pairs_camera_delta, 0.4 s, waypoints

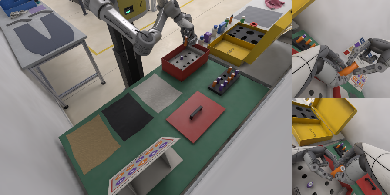R 288 -424 1086, 11 60 79, 91 25 -32, 13, tips 16 35 134, 26 62 136, 7 65 135, -11 45 61. L 298 -404 1123, -63 66 -41, -77 -45 45, 20, tips 15 -32 134, 26 -68 135, 7 -68 135, -11 -46 60. Base. Camera 1727, -11 -60 -79

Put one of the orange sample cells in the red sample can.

R: position x=+0 y=+0 z=+0 grip=-13 thumb thumb_x=+1 thumb_y=+15 thumb_z=-5 index index_x=-2 index_y=-10 index_z=-4 middle middle_x=-1 middle_y=-7 middle_z=-3 ring ring_x=+0 ring_y=+2 ring_z=-1 | L: grip=+11 thumb thumb_x=-1 thumb_y=+5 thumb_z=+0 index index_x=+0 index_y=-6 index_z=+0 middle middle_x=+0 middle_y=-6 middle_z=+0 ring ring_x=+0 ring_y=+1 ring_z=+8 | base forward=+0 left=+0 turn_left=+0.0
